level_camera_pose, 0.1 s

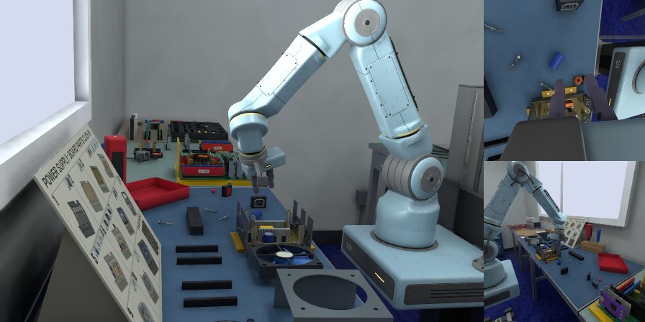R 58 317 1153, 19 91 37, 89 -32 33, 30. Base. Camera 411, 1 21 98, 100 -6 0
R514579538519591537589468533030 B500500500

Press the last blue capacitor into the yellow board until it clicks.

R514579539520590539594472518030
